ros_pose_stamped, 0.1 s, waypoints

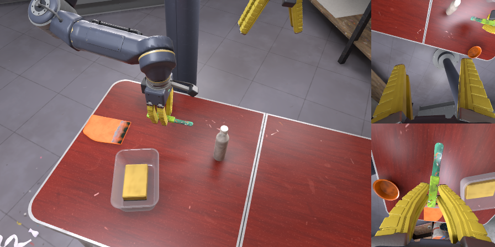R 571 -47 107, -1 0 -100, 97 -23 0, 17. L 470 240 353, 0 0 -100, 7 -100 0, 110. Camera 1117 35 778, -61 -1 -79, -2 100 0
right_pose: {position: {x: 0.5708, y: -0.0466, z: 0.1074}, orientation: {x: 0.786, y: 0.619, z: -0.004, w: 0.000}}
right_gripper: {position: 0.0170}
left_pose: {position: {x: 0.4700, y: 0.2401, z: 0.3526}, orientation: {x: 0.999, y: 0.033, z: 0.000, w: 0.000}}
left_gripper: {position: 0.1101}

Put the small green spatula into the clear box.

right_pose: {position: {x: 0.6156, y: -0.0649, z: 0.1039}, orientation: {x: 0.884, y: 0.467, z: -0.002, w: 0.000}}
right_gripper: {position: 0.0033}
